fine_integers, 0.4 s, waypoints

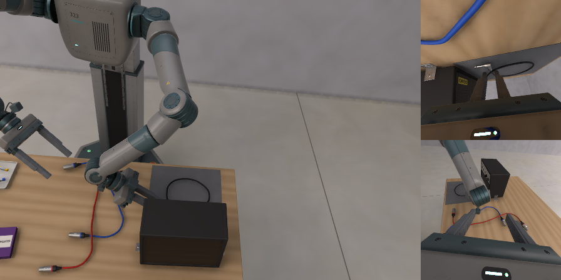R 655 88 220, 17 81 -56, 98 -20 0, 90. L 605 410 39, -9 80 -59, -99 -11 0, 22. Camera 1343 579 1159, -71 -3 -71, -17 98 13
65457,8780,22020,-18187,-14882,-9670,8980,60488,41024,3912,-17608,15753,8979,2250

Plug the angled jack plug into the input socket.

65469,8765,21992,-18266,-14800,-9738,8980,60534,41967,1912,-18033,15417,9198,2250
